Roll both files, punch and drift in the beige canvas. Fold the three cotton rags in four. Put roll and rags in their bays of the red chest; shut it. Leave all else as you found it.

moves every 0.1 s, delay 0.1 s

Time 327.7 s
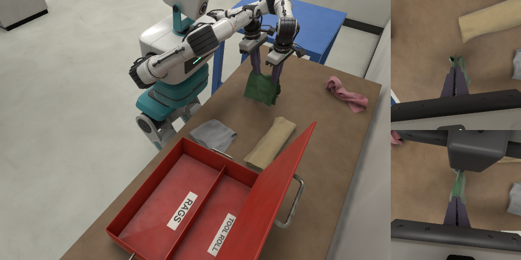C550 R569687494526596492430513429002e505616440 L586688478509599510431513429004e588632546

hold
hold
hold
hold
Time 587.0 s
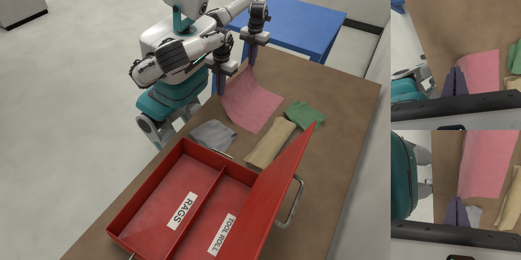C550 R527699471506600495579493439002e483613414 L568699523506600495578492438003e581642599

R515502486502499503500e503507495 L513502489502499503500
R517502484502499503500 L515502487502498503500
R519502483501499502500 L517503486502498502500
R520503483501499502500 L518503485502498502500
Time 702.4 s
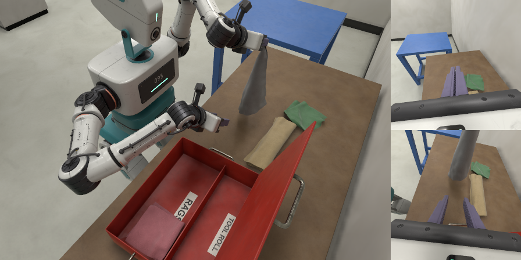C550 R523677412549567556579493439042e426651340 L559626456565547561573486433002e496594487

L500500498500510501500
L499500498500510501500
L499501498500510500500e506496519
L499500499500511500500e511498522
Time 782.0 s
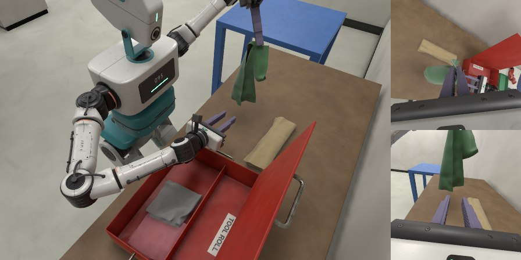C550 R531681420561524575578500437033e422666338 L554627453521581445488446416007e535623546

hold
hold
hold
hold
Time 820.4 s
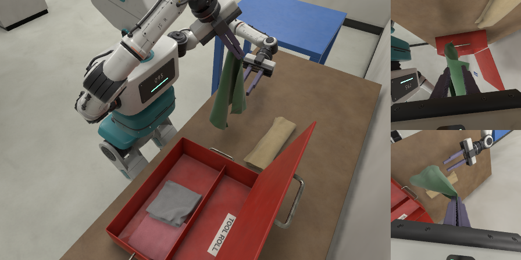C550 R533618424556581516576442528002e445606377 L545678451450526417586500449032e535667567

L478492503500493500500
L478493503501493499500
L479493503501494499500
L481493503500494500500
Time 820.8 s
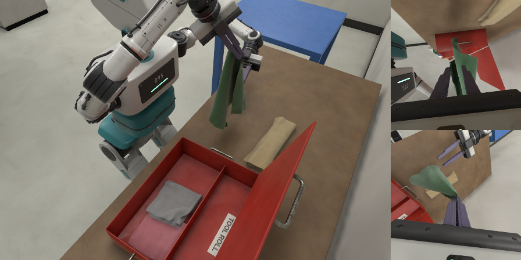C550 R533618424556581516576442528002e445606377 L535675453460527412591500459032e525664576

L484494503500493500500
L486495502500493500500
L489496502500494500500
L494498501e491501506
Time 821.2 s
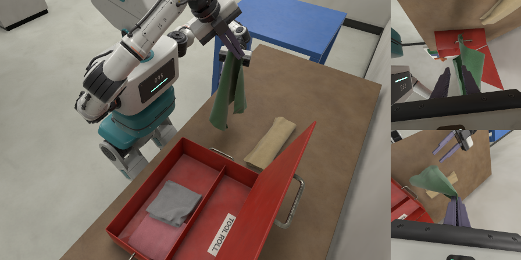C550 R533618424556581516576442528002e445606377 L528673454470527408595500469032e516662582

L499500500500499500500e499504501
R501500500
hold
hold
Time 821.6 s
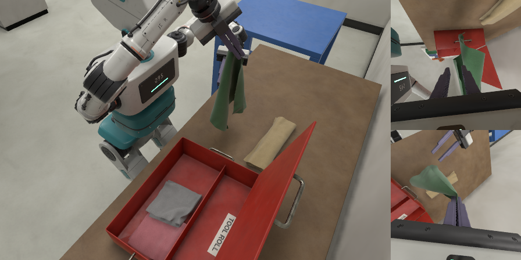C550 R533618424556581516576442528002e445606377 L527672454472527408596500471032e514663583

hold
hold
hold
hold
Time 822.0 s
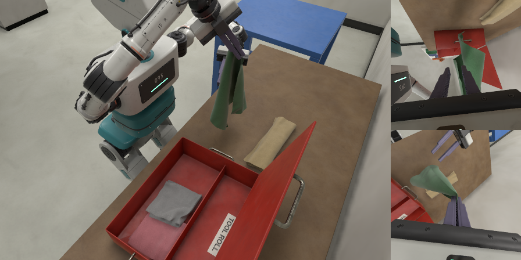C550 R533618424556581516576442528002e445606377 L527672454472527408596500471032e514663583

hold
hold
hold
hold
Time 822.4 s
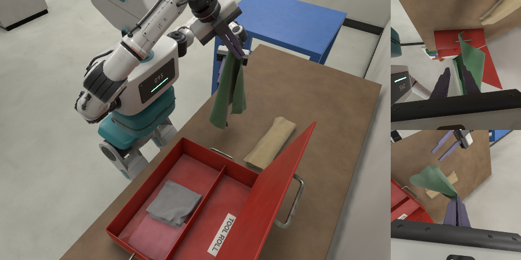C550 R533618424556581516576442528002e445606377 L527672454472527408596500471032e514663583

hold
hold
hold
hold
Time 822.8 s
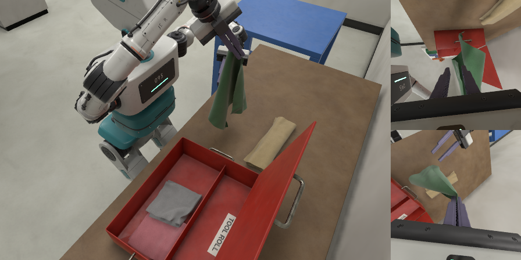C550 R533618424556581516576442528002e445606377 L527672454472527408596500471032e514663583

hold
hold
hold
hold
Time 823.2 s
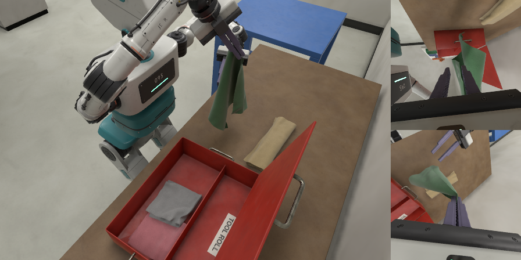C550 R533618424556581516576442528002e445606377 L527672454472527408596500471032e514663583

hold
hold
hold
hold
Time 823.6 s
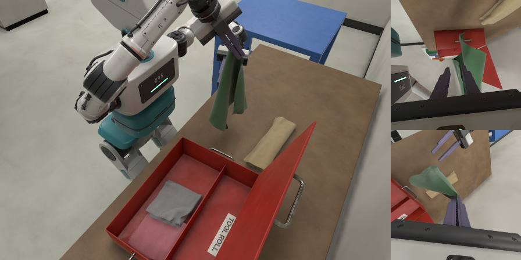C550 R533618424556581516576442528002e445606377 L527672454472527408596500471032e514663583

hold
hold
hold
hold
L498501495
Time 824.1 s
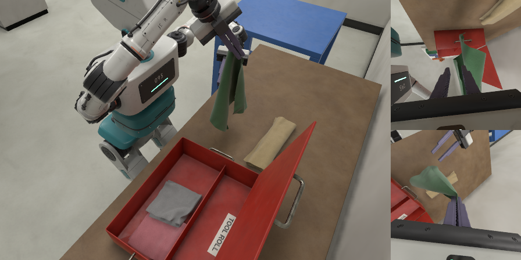C550 R533618424556581516576442528002e445606377 L527672454472527408596500471032e514663583

L497503489500500500497
L497504486
L497505485
L496504485
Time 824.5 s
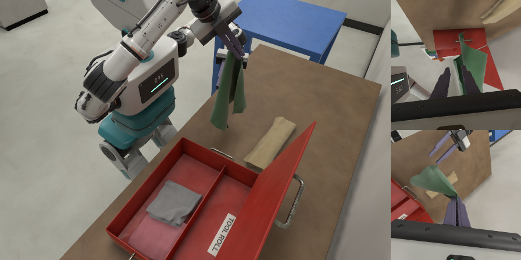C550 R533618424556581516576442528002e445606377 L526674449472527408596500471032e517663581

L496504486
L496504487
L496504488500500500497
L497504488
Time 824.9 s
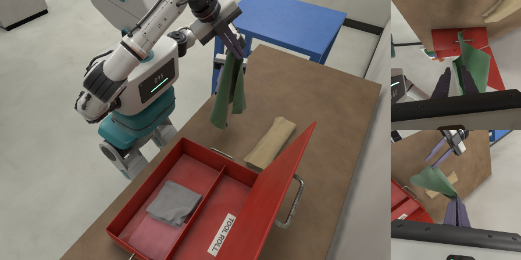C550 R533618424556581516576442528002e445606377 L524676443472527408596500471026e523664578

L497504488
L497503490
L497502491
L497502492
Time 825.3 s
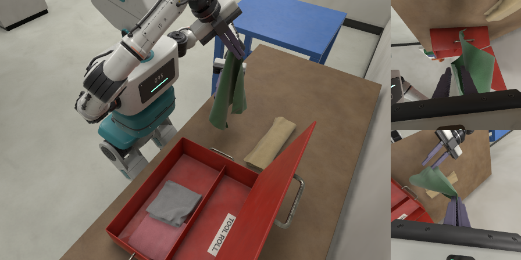C550 R533618424556581516576442528002e445606377 L523677438472527408596500471026e528665574

L498502494
L499501497
hold
L500500500
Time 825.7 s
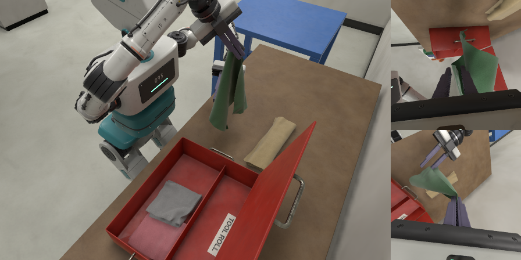C550 R533618424556581516576442528002e445606377 L522678436472527408596500471026e530665572

hold
hold
hold
hold
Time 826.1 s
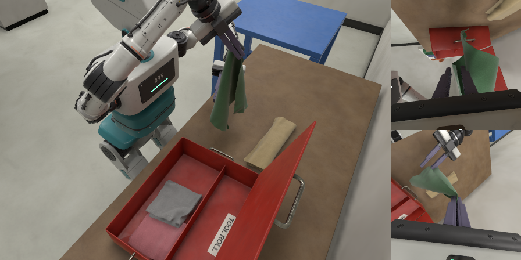C550 R533618424556581516576442528002e445606377 L522678436472527408596500471026e530665572

hold
hold
L500500500500500500492
hold
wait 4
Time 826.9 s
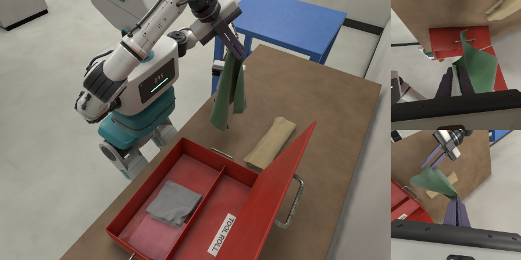C550 R533618424556581516576442528002e445606377 L522678436472527408596500471018e530665572

L500500500500500500494
hold
L500500500500500500488
L500500499
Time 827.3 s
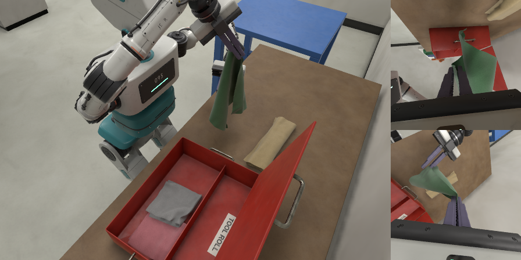C550 R533618424556581516576442528002e445606377 L522678436472527408596500471012e530665572

hold
hold
hold
hold
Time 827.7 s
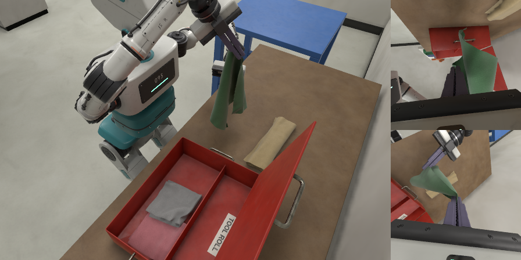C550 R533618424556581516576442528002e445606377 L522678435472527408596500471002e530665572

hold
hold
hold
hold
hold
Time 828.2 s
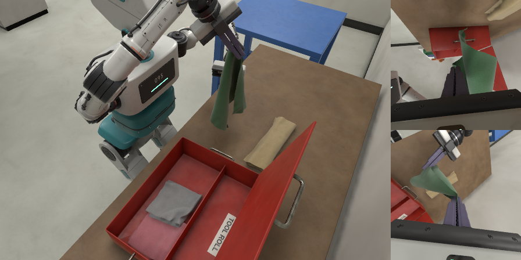C550 R533618424556581516576442528002e445606377 L522678435472527408596500471002e530665572

hold
hold
R500500499500503500500 L505499504503500497500
R500500498500506501500 L510498508507500494500
R499501498500507501500 L514497511508500493500
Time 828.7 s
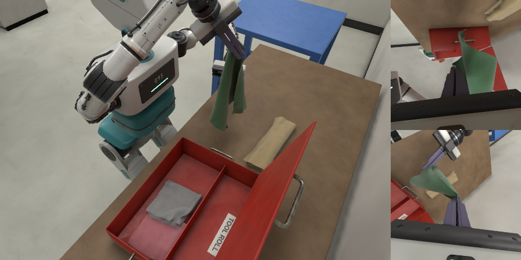C550 R533618424557581515577442526002e445606378 L523678436472529409596498471002e530665572

R499501498501508501500 L516496512507500492500
R500501497501508501500 L517496513507499492500
R500501497500507501500 L517495513507499493500
R499501498500507501500 L518494514508500493500
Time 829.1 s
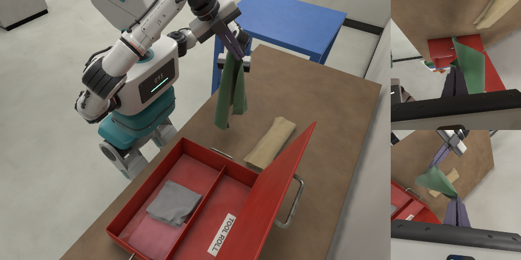C550 R533619423557582510580442517002e444604379 L529676441476541412595492470002e530664572

R499502498500507501500e496494506 L518494514508500493500
R499502497500507501500 L518494513507500492500
R499502497501508501500 L517495512507500492500
R500504497501508501500 L518494511508500492500
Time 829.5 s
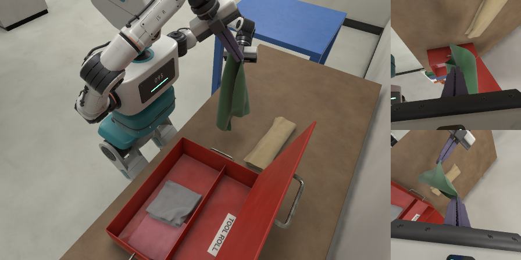C550 R533619422556583503582444507002e443602382 L538673448482555418594484469002e531663571

R500505496500508501500 L518493511508500492500
R500507496500508501500 L519492512508500492500
R500510496500508502500 L519492512508499492500
R500513496500507502500 L519492511508499492500
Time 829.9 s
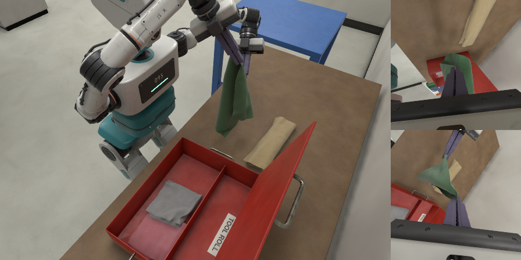C550 R533622421555583497583445496002e443602383 L546670453490566425591477467002e535661567

R500514495501507501500 L519492511508500492500
R501514494501508501500 L519492510508500492500
R501515494500508501500 L518492509508500492500e507490490
R501516495500508501500 L517492507507500492500
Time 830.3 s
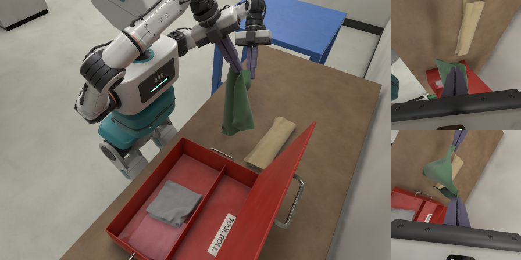C550 R533628418553585492583447486002e443602383 L554667458498575434588470464002e539658562

R501516495501508501500e500499501 L516492505507500492500
R501517494501508502500e500499501 L515493504508500491500
R501518494501508502500 L514494503508499491500
R502520494500508501500 L514493501508499492500
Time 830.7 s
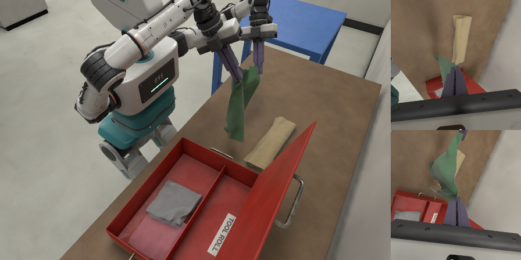C550 R533635416549586486582449475002e444602383 L562663461508582443584464460002e542654557

R503521494500508501500 L514493501508500492500
R503521493501507501500 L513494501508500492500
R503521493501507501500 L513495500508499492500
R502519494500508501500e504501503 L511496499508499491500
